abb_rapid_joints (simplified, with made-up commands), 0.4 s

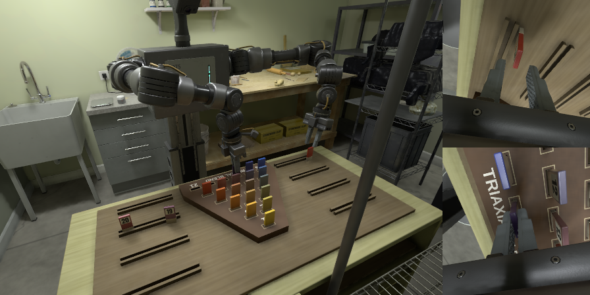R joints 94 -4 -107 103 -65 -1 -71, 413 51 77, 0 12 -99, 100 -5 -1, 7. L joints 105 70 -117 113 -65 8 49, 430 418 103, 3 -24 -97, 99 12 0, 29. Torso joints 851. Base. Camera 1085 -324 571, -80 38 -46, 44 90 -4
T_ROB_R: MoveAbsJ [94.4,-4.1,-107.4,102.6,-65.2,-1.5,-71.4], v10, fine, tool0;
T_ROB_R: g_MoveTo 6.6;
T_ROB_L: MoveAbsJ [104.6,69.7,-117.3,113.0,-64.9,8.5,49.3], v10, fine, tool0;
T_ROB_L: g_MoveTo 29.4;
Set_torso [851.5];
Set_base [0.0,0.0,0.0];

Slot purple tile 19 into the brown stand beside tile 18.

T_ROB_R: MoveAbsJ [94.2,-4.2,-107.5,102.3,-65.1,-1.5,-71.6], v10, fine, tool0;
T_ROB_R: g_MoveTo 22.6;
